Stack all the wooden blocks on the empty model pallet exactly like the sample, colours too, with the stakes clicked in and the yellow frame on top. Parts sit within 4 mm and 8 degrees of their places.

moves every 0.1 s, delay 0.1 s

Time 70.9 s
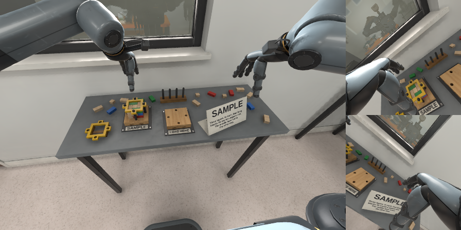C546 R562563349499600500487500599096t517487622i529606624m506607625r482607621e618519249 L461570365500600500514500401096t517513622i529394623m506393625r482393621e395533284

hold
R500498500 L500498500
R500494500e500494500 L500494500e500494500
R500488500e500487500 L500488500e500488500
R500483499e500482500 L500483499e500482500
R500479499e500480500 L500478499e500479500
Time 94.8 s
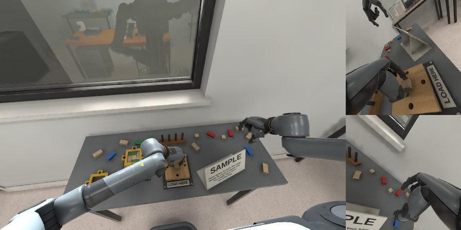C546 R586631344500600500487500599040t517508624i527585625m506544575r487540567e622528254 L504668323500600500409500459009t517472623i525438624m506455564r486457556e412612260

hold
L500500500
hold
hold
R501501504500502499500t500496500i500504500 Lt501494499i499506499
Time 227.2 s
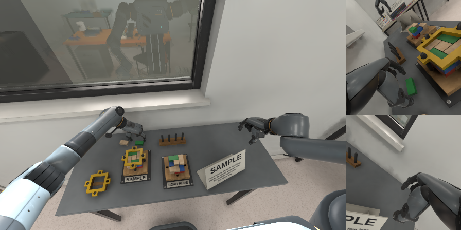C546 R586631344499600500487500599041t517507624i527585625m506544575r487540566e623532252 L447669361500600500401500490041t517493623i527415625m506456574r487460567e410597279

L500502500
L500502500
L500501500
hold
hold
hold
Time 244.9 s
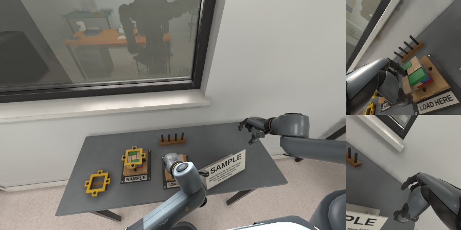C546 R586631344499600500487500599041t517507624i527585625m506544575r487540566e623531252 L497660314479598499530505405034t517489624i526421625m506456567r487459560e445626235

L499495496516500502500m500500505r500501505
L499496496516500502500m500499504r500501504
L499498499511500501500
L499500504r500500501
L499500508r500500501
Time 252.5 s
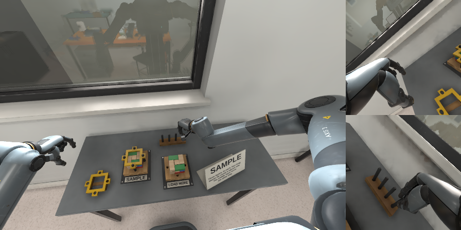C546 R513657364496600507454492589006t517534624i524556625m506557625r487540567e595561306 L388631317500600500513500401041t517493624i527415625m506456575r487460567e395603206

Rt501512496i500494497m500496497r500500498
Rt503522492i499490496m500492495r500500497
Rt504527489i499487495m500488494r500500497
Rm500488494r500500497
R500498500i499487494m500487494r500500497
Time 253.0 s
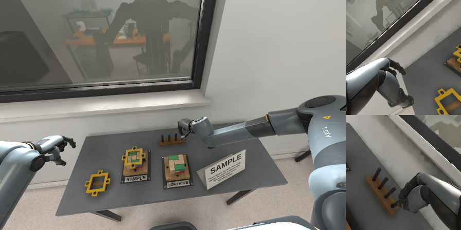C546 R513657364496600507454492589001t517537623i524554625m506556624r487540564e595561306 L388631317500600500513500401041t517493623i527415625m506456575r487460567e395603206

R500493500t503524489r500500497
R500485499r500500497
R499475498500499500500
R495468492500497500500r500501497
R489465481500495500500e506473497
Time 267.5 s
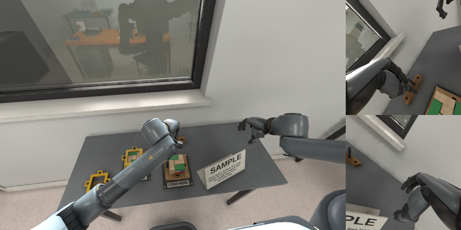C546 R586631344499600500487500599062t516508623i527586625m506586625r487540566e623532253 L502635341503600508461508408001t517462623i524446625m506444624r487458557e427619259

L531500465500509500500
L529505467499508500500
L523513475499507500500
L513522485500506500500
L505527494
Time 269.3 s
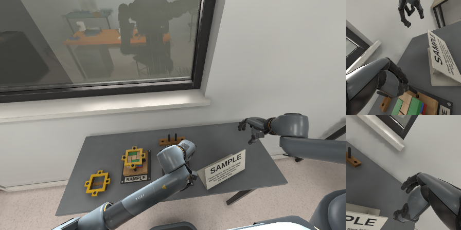C546 R586631344499600500487500599062t516508623i527586625m506586625r487540566e623532253 L517649323504600507446508416001t517462623i524446625m506444624r487458557e429622250

L497505499
L498505499
L498505500
L499505500
L500505500e497499502
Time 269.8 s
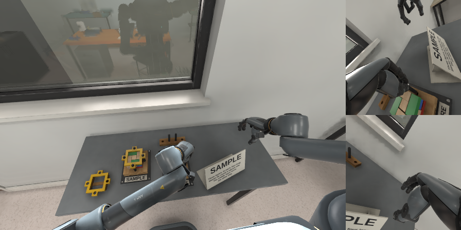C546 R586631344499600500487500599062t516508623i527586625m506586625r487540566e623532253 L515652323504600506446507416001t517462623i524446625m506444624r487458557e428622249

L500505500
L500505500
L500505499
L500505499
L500504500
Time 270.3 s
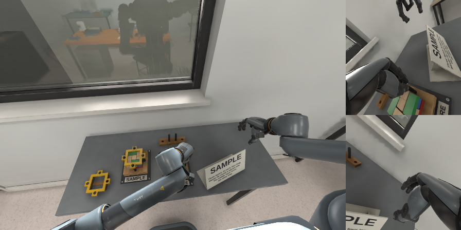C546 R586631344499600500487500599062t516508623i527586625m506586625r487540566e623532253 L515655323504600506446507416001t517462623i524446625m506444624r487458557e428622249

L500503500
L500503500
L500503500
L500500500
hold
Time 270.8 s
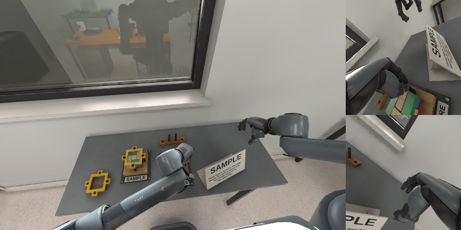C546 R586631344500600500487500599062t516508623i527586625m506586625r487540566e623532253 L516656323504600507446508416001t517462623i524446625m506444624r487458557e428622249

hold
hold
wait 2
L499503500
L499506500
L499507500
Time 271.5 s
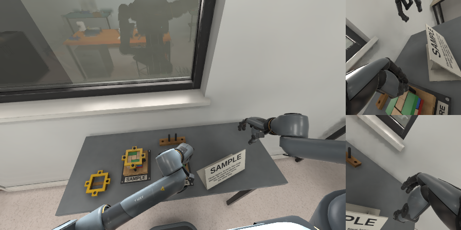C546 R586631344499600500487500599062t516508623i527586625m506586625r487540566e623532253 L516656323504600507446508416000t517462623i524446625m506444624r487458557e428622249

L499509499
L499510500
hold
hold
hold
L499505500
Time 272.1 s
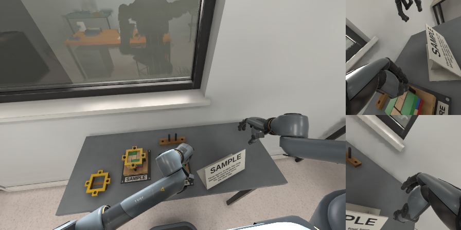C546 R586631344500600500487500599062t516508623i527586625m506586625r487540566e623532253 L516657324505600507446509416000t517462623i524446624m506444624r487458557e428622249

L499502500
L500499500
L500497500
L500497500
hold
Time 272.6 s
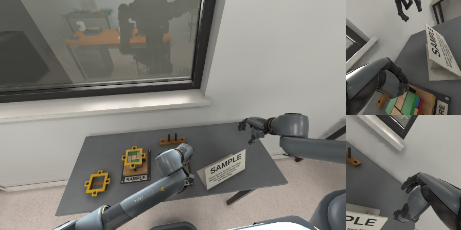C546 R586631344499600500487500599062t516508623i527586625m506586625r487540566e623532253 L515656323504600506446507416001t517462623i524446625m506444624r487458557e428622249

hold
Lt501489496i499507497m500507497
L500498500t500499500i500501500m500501500
Lt500501500i500499500m500499500
L500499500t500501500i500498500m500498500
Lt500501499i500498499m500497499
L500499500t500501500i500497500m500497500
L500498500t500508500i501489500m500491500r500501504
L500496500t500511500i501489500r500502506
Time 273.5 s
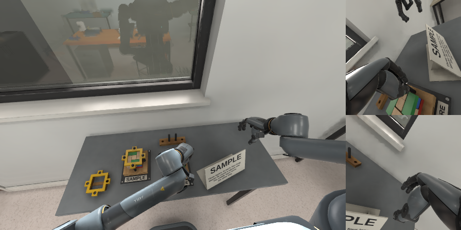C546 R586631344499600500487500599062t516508623i527586625m506586625r487540566e623532253 L515656323504600506446508416009t517466623i524442624m506440624r487458557e428622249

L500491500t500508500i501492500r500502506
L499485501t500503500r500501506
L495480507500497500500t500499500r500500504
L490477517500494500500
L483481531500491500500
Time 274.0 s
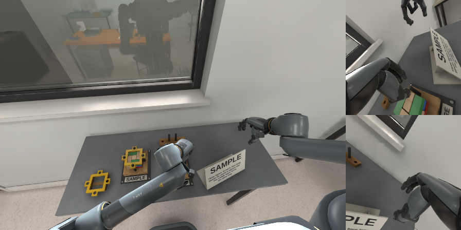C546 R586631344499600500487500599062t516508623i527586625m506586625r487540566e623532253 L514648325504600507449508415025t517474623i525432625m506433624r487460566e428622251

L476487543500490500500r500500501
L472495550500489500500
L472501551500489500500
L474508546500490500500e501492519
L478512539501491500500e501493515
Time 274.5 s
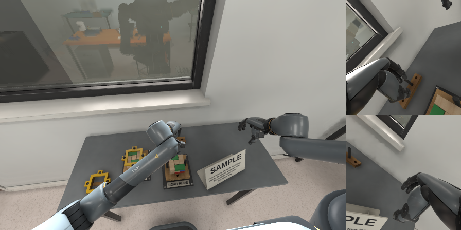C546 R586631344500600500487500599062t516508623i527586625m506586625r487540566e623532253 L501644350503600507466507406025t517474623i525432625m506433624r487460567e430619260

L483516529501492500500e503496509
L489517519501494500500
L494514510501496500500
L498510504
L500506501500499500500
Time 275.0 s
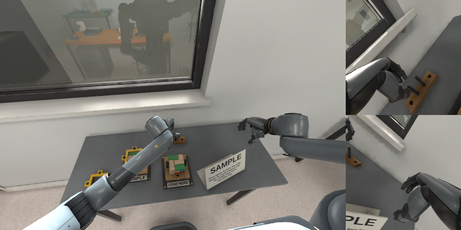C546 R586631344500600500487500599062t516508623i527586625m506586625r487540566e623532253 L494652361502600507477508403025t517474623i525432625m506433624r487460567e431617265

hold
hold
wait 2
L499504500
L499508500
L500511500
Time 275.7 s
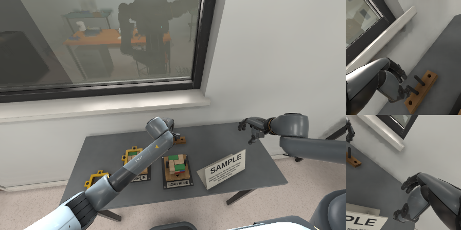C546 R586631344499600500487500599062t516508623i527586625m506586625r487540566e623532253 L494653362502600507477508403025t517474623i525432625m506433624r487460567e432617265

L501511499501499500500
L500509500
L499506500
hold
L500501500
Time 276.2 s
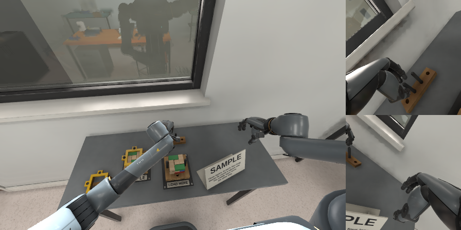C546 R586631344499600500487500599062t516508623i527586625m506586625r487540566e623532253 L494659362502600508478508403025t517474623i525432625m506433624r487460567e433618263

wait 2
Lt500498500i500502500m500503500
Lt500496500i500504500m500505500
Li500505500m500505500
Lt500496500i500505500m500505500
Lt500497500i500505500m500505500
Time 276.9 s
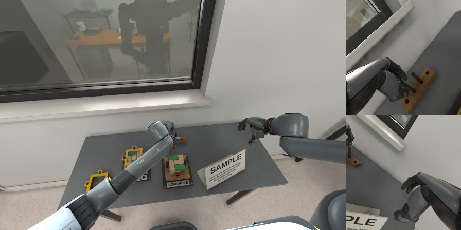C546 R586631344499600500487500599062t516508623i527586625m506586625r487540566e623532253 L494659362502600508478508403018t517471623i525436625m506437625r487460567e433618263

Lt500497500i500505500m500505500
Lt500497500i500505500m500505500
Lt500496500i500505500m500505500
Li500505500m500505500
Lt500501500i499506500m500503500
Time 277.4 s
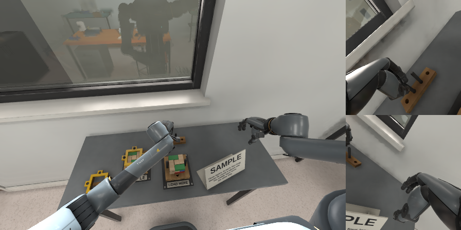C546 R586631344499600500487500599062t516508623i527586625m506586625r487540566e623532253 L494659362502600508478508403006t517466623i524443625m506444625r487460567e433618263

Lt500495499i500503499m500503499
Lt502484495i500506497m500506496r500500497
Lt503476490i499508495m500509494
Lt502482494i499507497m500507496r500500497
L500499500t502483494i499509497m500509496r500500497
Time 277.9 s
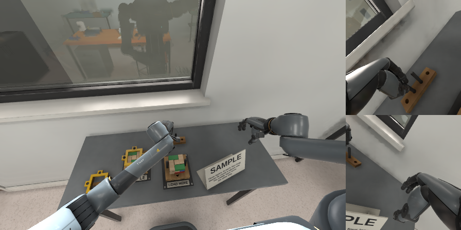C546 R586631344499600500487500599062t516508623i527586625m506586625r487540566e623532253 L494659362502600508478508403002t517464623i524445624m506446624r487460565e433618263

L500495500r500500497
L500488499i499510496r500500497
L500478498500501500500
L501470494500503500500t502482493i499510496r500500497
L504465482500505501500
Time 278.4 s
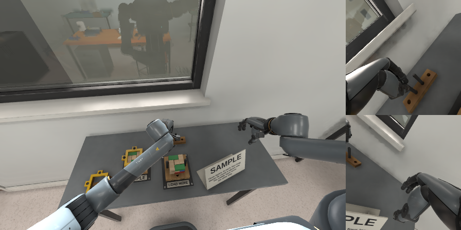C546 R586631344499600500487500599062t516508623i527586625m506586625r487540566e623532253 L494654361502600508478508403001t517464623i524445625m506446625r487460560e432617264

L507465469499506501500
L508471459499507500500t502479492i499511495m500511494r500499499e487503487
L509477453499508500500t502477491i499513495m500512494
L510483451499508500500t502476490m500512493r500499499
L511488449499509500500r500499499
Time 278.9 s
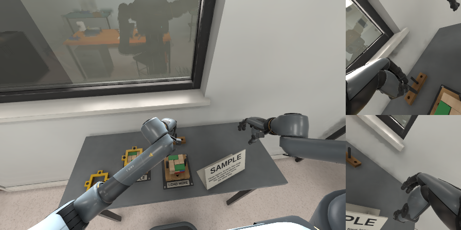C546 R586631344499600500487500599062t516508623i527586625m506586625r487540566e623532253 L497637345503600508467508406001t517464623i524446624m506447624r487459558e426618259

L511492448499509500500i499513494r500499499
L511496448500508500500r500499499
L510502451499508501500
L510508456499508500500
L507516469499507500500
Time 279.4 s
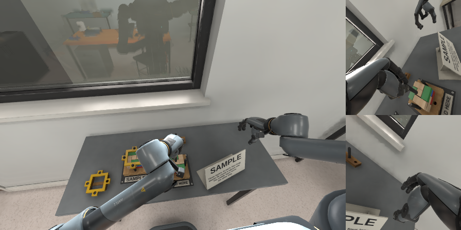C546 R586631344499600500487500599062t516508623i527586625m506586625r487540566e623532253 L503634317503600507452508413001t517463623i524446624m506447624r486458556e422621245

L504524482499505500500
L502528492499503500500
L500527498
L500519500e495499496
L500511500
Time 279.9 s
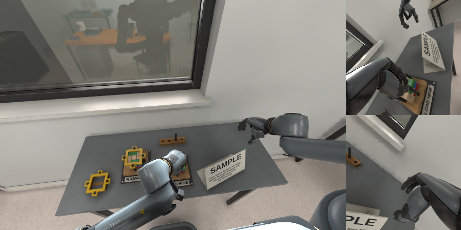C546 R586631344499600500487500599062t516508623i527586625m506586625r487540566e623532253 L505644308504600506446507416001t517463623i524446624m506447624r486458556e418621237

L500505500
L500502500
hold
L500500500
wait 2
L500501501501500500500
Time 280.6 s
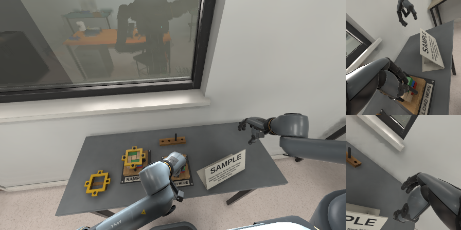C546 R586631344499600500487500599062t516508623i527586625m506586625r487540566e623532253 L506649308504600506445507416001t517463623i524446624m506447624r486458556e417621237

L499503502
L499504503501500500500
L499504504502500500500
L499504504
L500505502
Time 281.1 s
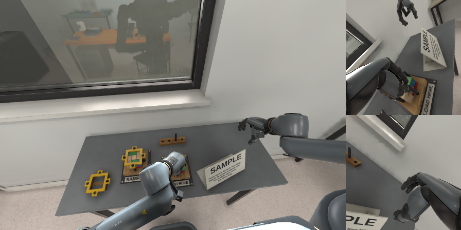C546 R586631344499600500487500599062t516508623i527586625m506586625r487540566e623532253 L505650309504600509445509417001t517463623i524446624m506447624r486458556e417621236

L500505502
L500505501
L500505501
L500505500
L500505500
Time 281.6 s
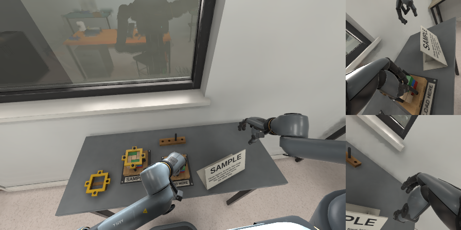C546 R586631344499600500487500599062t516508623i527586625m506586625r487540566e623532253 L505653310504600509445509417001t517463623i524446624m506447624r486458556e417621236

L500505500
L500505500
L500504500
L500504500
L499504500
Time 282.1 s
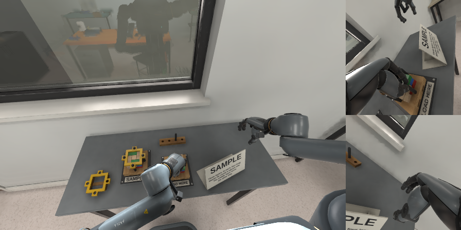C546 R586631344499600500487500599062t516508623i527586625m506586625r487540566e623532253 L505656310504600509445509417001t517463623i524446624m506447624r486458556e417621235

L500503500
L500504499500500501500
L500500500500500500500
hold
hold
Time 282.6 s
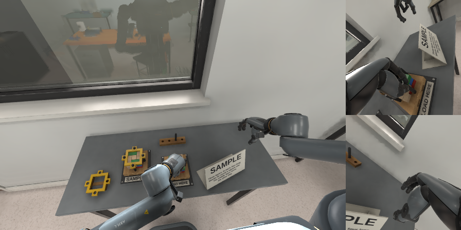C546 R586631344500600500487500599062t516508623i527586625m506586625r487540566e623532253 L505656310504600509445510417001t517463623i524446624m506447624r486458556e417621235

hold
hold
hold
L500503500500500501500
L499506500
L499508499
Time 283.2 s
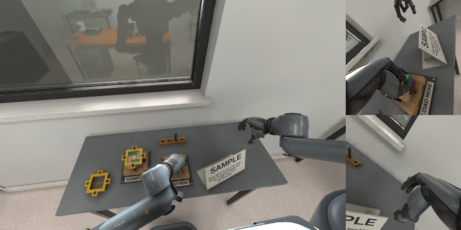C546 R586631344500600500487500599062t516508623i527586625m506586625r487540566e623532253 L505656310504600509445510417001t517463623i524446624m506447624r486458556e417621235

L499509499
L499509500
L499510500
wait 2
L499506500
L499502500
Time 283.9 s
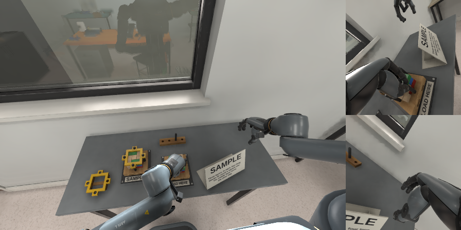C546 R586631344500600500487500599062t516508623i527586625m506586625r487540566e623532253 L505657311504599510445510417000t517463623i524446624m506447624r486458556e417621236

L500499500
L500497500
L500497500
hold
hold
L500498500t503479492i499510496m500510495r500500501
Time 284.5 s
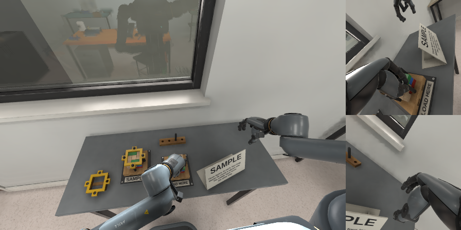C546 R586631344499600500487500599062t516508623i527586625m506586625r487540566e623532253 L505656310503600509445509417001t517463623i524446624m506446624r486458556e417621235

Lt501491497i500501499m500501498r500501504
Lt500506500i501491500m500490500r500501505
L500499500t500511500i501488500m500487500r500503507
Lt500512501i501488500m500487500r500502507
L500500500t500508501i501493501m500494501r500500505
L500499500t500502500i500498500m500498500
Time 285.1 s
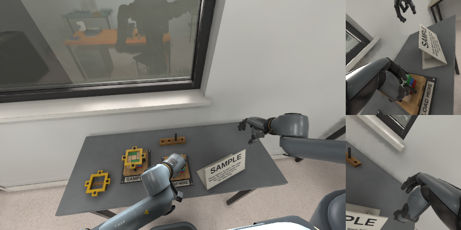C546 R586631344500600500487500599062t516508623i527586625m506586625r487540566e623532253 L505656310503600509445509417022t517472623i525434624m506434624r487461564e417621235

L500497499m500501500
L500491499t500499500
L499486501
L499481508500497500500
L500478517500495500500
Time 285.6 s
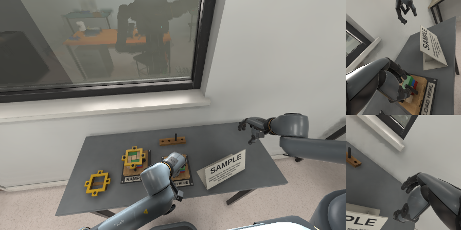C546 R586631344500600500487500599062t516508623i527586625m506586625r487540566e623532253 L505652310503600509445509417025t517474623i525432624m506433624r487459567e417621236

L500481531499493500500
L499486545499492500500
L499492553500491500500
L499497556500491500500e518494536
L499501556500491500500e518492535
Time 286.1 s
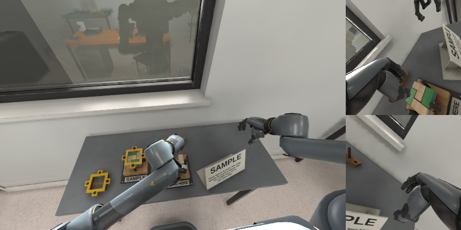C546 R586631344500600500487500599062t516508623i527586625m506586625r487540566e623532253 L505644330502600508457508410025t517474624i525432624m506433624r487459567e426622249

L499505555500491499500e518490533
L499510549500492499500e509486533
L498513541500492500500e505485530
L498515530501493500500e502487522
L499516520501495500500e500490516
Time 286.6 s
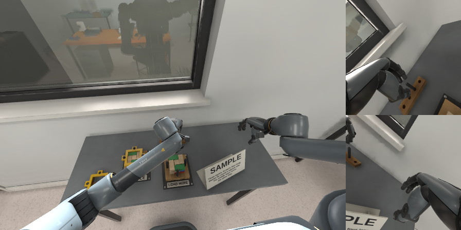C546 R586631344500600500487500599062t516508623i527586625m506586625r487540566e623532253 L504647357501600507472507404025t517474624i525432624m506433624r487459567e433615268

L498513511501497500500e499494509
L499509504
L500505501
L500503500500499500500
hold
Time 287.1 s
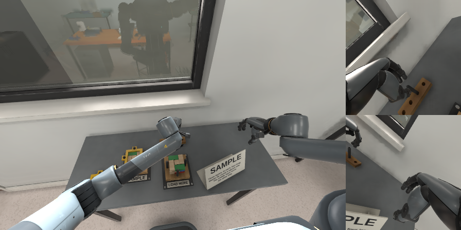C546 R586631344500600500487500599062t516508623i527586625m506586625r487540566e623532253 L504653363501600508477508403025t517474624i525432624m506433624r487459567e434612272

hold
hold
L499503500
L499507500500500499500
L500510500e498500500
L500512500e496498502
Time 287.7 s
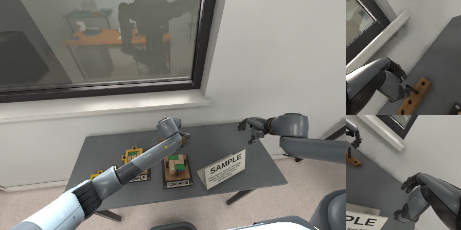C546 R586631344499600500487500599062t516508623i527586625m506586625r487540566e623532253 L504655363501600508478508403025t517474624i525432624m506433624r487459567e434613272

L500510500e495497504
L500506500e496497503
L500502500e497498502
hold
hold
